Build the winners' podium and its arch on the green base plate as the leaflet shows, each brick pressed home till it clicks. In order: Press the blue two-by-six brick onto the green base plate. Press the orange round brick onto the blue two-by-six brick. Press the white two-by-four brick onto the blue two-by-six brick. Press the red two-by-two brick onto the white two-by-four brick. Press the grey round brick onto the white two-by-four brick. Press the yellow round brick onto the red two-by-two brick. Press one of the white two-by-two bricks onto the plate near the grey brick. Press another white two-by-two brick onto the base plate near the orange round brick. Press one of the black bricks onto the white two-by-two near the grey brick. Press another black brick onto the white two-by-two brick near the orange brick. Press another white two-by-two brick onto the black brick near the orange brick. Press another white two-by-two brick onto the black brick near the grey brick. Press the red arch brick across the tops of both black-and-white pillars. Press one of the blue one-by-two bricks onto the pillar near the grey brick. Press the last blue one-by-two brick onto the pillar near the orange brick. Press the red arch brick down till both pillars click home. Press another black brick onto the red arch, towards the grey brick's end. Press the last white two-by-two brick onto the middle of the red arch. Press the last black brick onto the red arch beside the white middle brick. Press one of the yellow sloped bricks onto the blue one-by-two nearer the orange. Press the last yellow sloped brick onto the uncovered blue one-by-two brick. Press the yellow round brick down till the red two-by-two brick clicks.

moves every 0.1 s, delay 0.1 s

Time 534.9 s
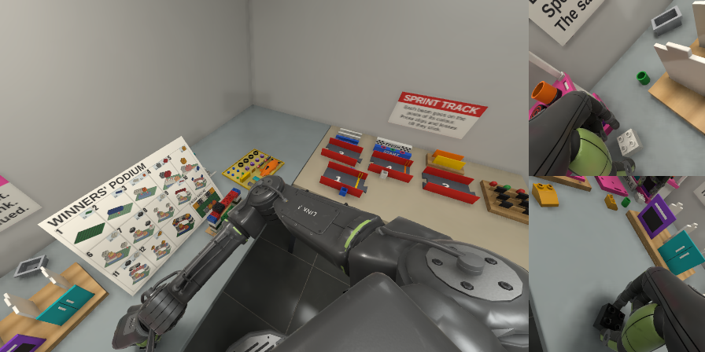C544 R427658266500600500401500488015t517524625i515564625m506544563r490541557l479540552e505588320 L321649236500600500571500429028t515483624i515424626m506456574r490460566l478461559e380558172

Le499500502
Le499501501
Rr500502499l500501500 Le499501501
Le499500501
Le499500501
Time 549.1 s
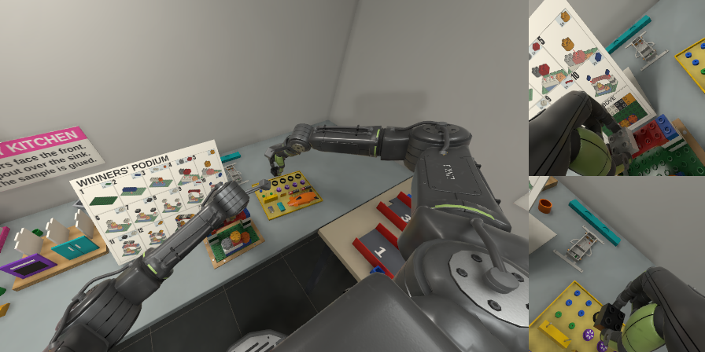C544 R510628390500600500448500586015t516525624i515564625m506545563r490543556l478542551e585559328 L471636343500600500552500415015t515474624i515434625m507455563r490457556l478458551e431601266

Lt505463484i507536483
L500499499
hold
L499499498
L498499498
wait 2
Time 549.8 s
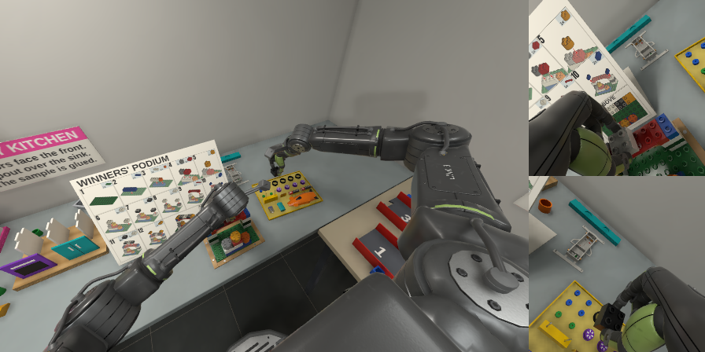C544 R511628390500600500448500586015t516525624i515564625m506545563r490543556l478542551e585559328 L471637343500600500552500414015t515474624i515434625m507455563r490457556l478458551e431601266

hold
L497502495
L494504493500499499500e491500498
L494505494e490497500
L497503498e494495502
L498502501e497494503
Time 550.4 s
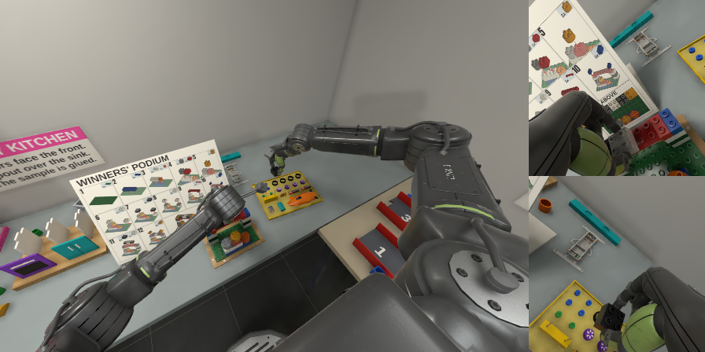C544 R511628390500600500448500586015t516525624i515564625m506545563r490543556l478542551e585559328 L469638341501600500553500415015t515474624i515434625m507455563r490457556l478458551e428600265

L497500501e497493503
Rt503539484 L498500499500500500500e496494502
L499500497e496495502
L499500498e496494503
L499500499e497493504
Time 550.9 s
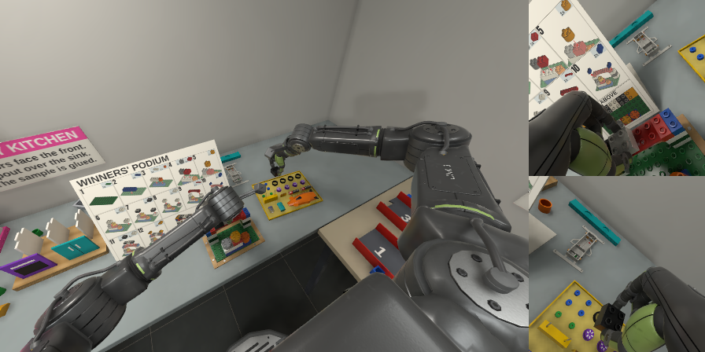C544 R511628390500600500448500586015t515525624i515564625m506545563r490543556l478542551e585559328 L468639342501600500552500415015t515474624i515434625m507455563r490457556l478458551e425598266

L499504499e499495503
L499508498499500500500e500497502
L499511498e501498502
L499513498e501498502
L498511498498499500500
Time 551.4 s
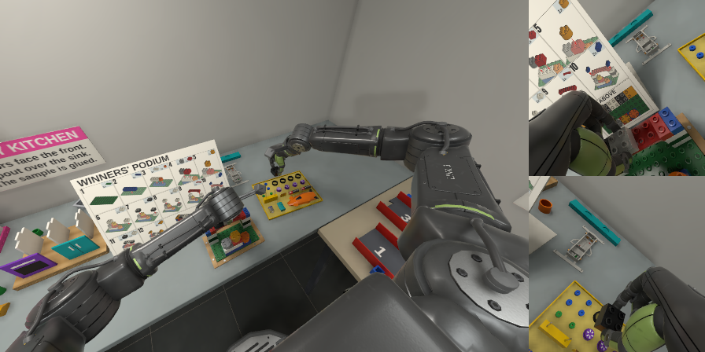C544 R511628390500600500448500586015t515525624i515564625m506545563r490543556l478542551e585559329 L468640343501600500552500415015t515474624i515434625m507455563r490457556l478458551e424595269

L498511498
hold
L499511497499500500500
hold
L499510497t503471490i505528489
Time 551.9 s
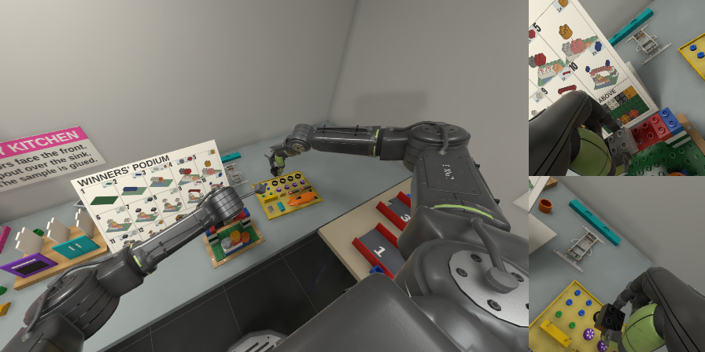C544 R510628391500600500448500586015t515525624i515564625m506545563r490543556l478542551e584559329 L468640343501600500553499415015t515474624i515435625m507455563r490457556l478458551e424594270

L499505497500500500500t501490498i502510498
L500501497t500501500i500499500e498496502
L500501498t499503500i499497500
Lt500505500i500496500
Lt500509500i500490500m500501505r500502504l501502502
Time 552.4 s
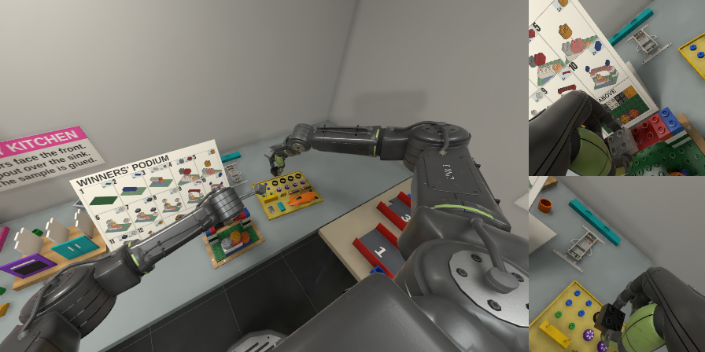C544 R511628390500600500448500586015t515525624i515564625m506545563r490543556l478542551e585559328 L468640342501600500553499415019t514477624i515432625m507455563r490457556l478458551e423592269

L500495497t501507500i500493500m500502507l501503503
L500485498t501503500m500502507r500502507l500501504
L497475497t500499500m500500506l500501503
L483478486m500500504r500500504
R498499497 L466488474500499500500m500500503r500500502l500500502e466499483
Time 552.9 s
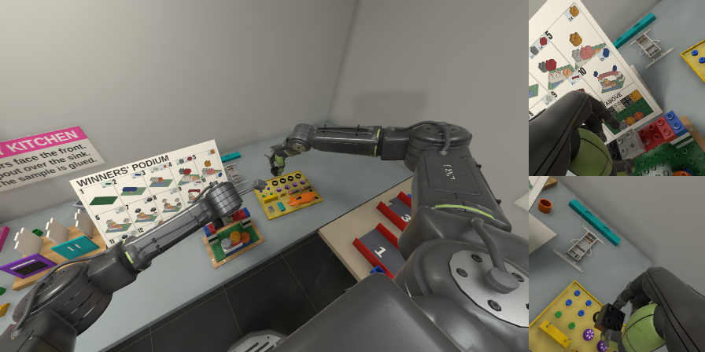C544 R511628390500600500448500586015t515525624i515564625m506545563r490543556l478542551e585559328 L467634341501600500553500415028t515483624i515424625m507457572r490460563l478461556e422591269

R491499488 L458497468500498500500r500500502l501500502e459501475
R482498477 L457500466500498500500r500500502e461502471
R475499467 L458502466l501500502e464502468
R470499461 L458502468500498500500e466500466
R467500458 L458503468l500500502e467498463
